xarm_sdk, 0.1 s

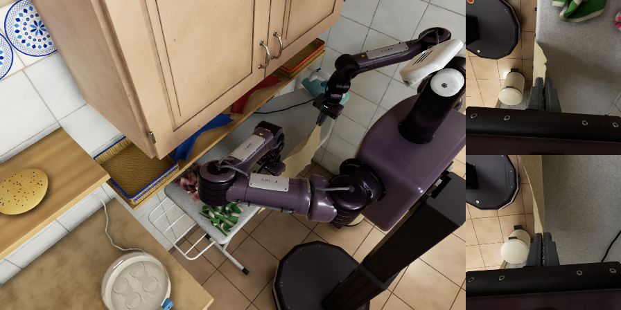R 420 -233 1083, 7 14 -99, 99 9 9, 2. L 389 115 1083, 10 -13 -99, 99 9 9, 2. Base. Camera -28 653 2140, 44 -38 -81, -67 -74 -2
right.set_servo_cartesian([419.8, -233.4, 1083.5, 175.1, -7.7, 95.7])
right.set_gripper_position(14)
left.set_servo_cartesian([389.2, 114.8, 1083.2, 175.0, 7.6, 94.2])
left.set_gripper_position(16)
base.move(0.0, 0.0, 0.0)

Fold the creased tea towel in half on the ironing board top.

right.set_servo_cartesian([437.0, -232.6, 1073.9, 174.8, -6.9, 95.8])
right.set_gripper_position(0)
left.set_servo_cartesian([406.3, 115.9, 1073.1, 174.7, 7.1, 94.5])
left.set_gripper_position(1)
base.move(0.0, -0.1, 0.0)
